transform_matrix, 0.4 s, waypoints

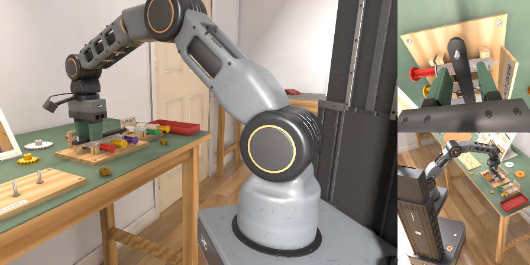R 406 -432 59, 0 0 -100, 71 -70 0, 41. Base. Camera 325 390 259, -28 -93 -24, -96 28 1
matrix: 0.701 0.713 0.000 0.406 0.713 -0.701 0.003 -0.432 0.003 -0.002 -1.000 0.059; gripper: 0.041
base: 0.000 0.000 0.000

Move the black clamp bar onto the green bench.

matrix: 0.701 0.713 0.001 0.406 0.713 -0.701 0.003 -0.432 0.003 -0.001 -1.000 0.057; gripper: 0.001
